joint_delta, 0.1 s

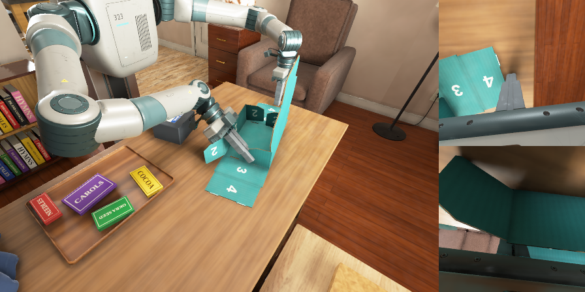R joints 79 37 -100 119 25 -77 92, 680 -134 25, 74 3 -67, -5 100 0, 2. L joints 79 43 -83 94 81 -90 48, 640 267 15, 1 0 -100, 6 100 0, 0. Torso joints 566. Base. Camera 839 -640 522, -36 67 -66, 87 49 2

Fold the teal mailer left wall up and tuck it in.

R496494494476523519485498 L496490499494496503504500 T499 B500500500
